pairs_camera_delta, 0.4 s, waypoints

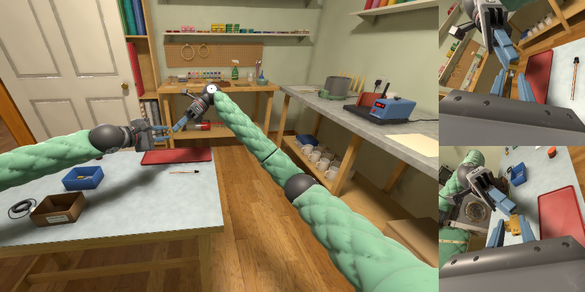R -173 -67 705, -68 70 -20, -31 -3 95, 30. L -206 -51 696, 59 -15 79, 16 99 6, 26. Camera 463, 0 -87 -50

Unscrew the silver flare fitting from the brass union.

R: position x=-1 y=-1 z=+2 rotation rx=-12.3 ry=+2.3 rz=-4.1 grip=-29 | L: position x=+0 y=+2 z=+1 rotation rx=+16.3 ry=-3.2 rz=+5.1 grip=-26
